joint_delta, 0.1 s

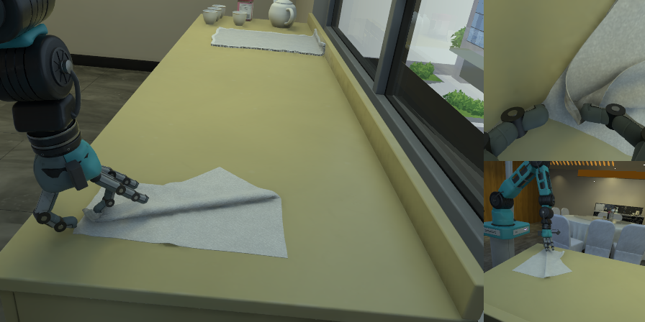R joints 2 44 130 9 -2 48, 415 -60 13, 13 -16 -98, 63 -75 21, 24, tips 0 -20 108, 19 84 110, 0 19 109, -19 80 114. Camera -99 -272 385, 89 0 -45, 4 -100 8

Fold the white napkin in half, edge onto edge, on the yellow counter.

R500500500500500500499t500500500i500502498m500500501r500503498
